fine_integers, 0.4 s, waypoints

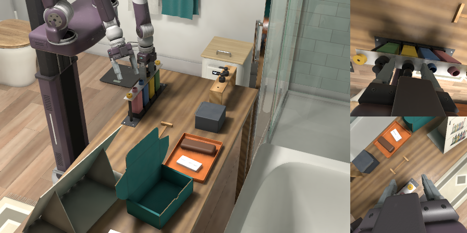R 373 -200 1089, 45 -31 -84, -57 -82 -1, 69. L 362 5 973, 1 0 -100, -2 -100 0, 70. Base. Camera 1206 -1688 2145, -31 74 -60, 92 38 0
37316,-19951,108914,27302,-8645,8177,6856,36202,498,97309,31371,-344,148,7023,0,0,0

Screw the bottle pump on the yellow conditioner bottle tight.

37309,-19960,108913,27295,-8641,8193,6856,36175,558,97250,27984,13997,142,7023,11,12,0
